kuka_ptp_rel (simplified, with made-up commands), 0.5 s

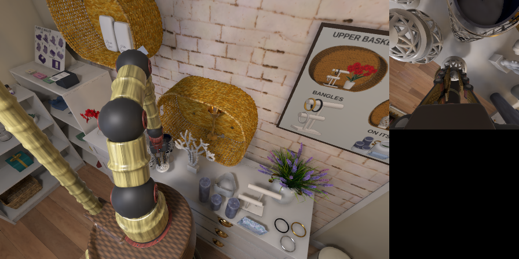R joints -32 26 44 100 -1 9 -7, 405 236 156, 1 0 -100, 64 -77 0, 19. Torso joints 469. Base. Camera -105 -262 1113, 63 33 -70, 46 -89 0

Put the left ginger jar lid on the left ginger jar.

PTP_REL {A1 0.01, A2 0.15, A3 -0.29, A4 0.15, A5 -0.01, A6 -0.02, A7 0.00}
GRIP(12.1)
SET_torso({t1 39.3})
